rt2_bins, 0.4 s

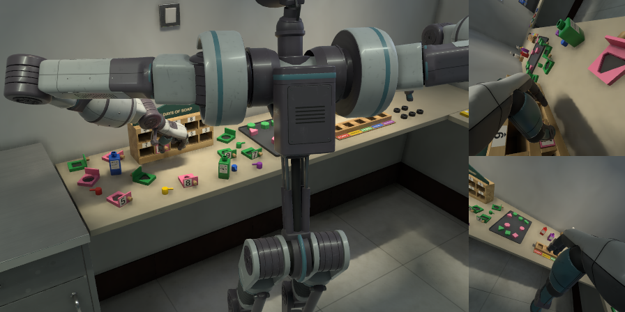R 386 -513 326, -1 0 -100, 97 23 -1, 119, tips 21 -14 152, 30 130 154, 6 130 155. L 547 300 58, 46 14 -88, -29 96 0, 32, tips 18 -20 153, 22 -91 155, 9 -54 92. Camera -1004 349 897, 85 -17 -49, -18 -98 2

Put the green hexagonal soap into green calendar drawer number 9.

0 127 128 128 128 128 128 0 128 128 128 128 128 128 128 128 128 139 74 133 123 144 159 193 130 126 128 128 128 128 128 128 128
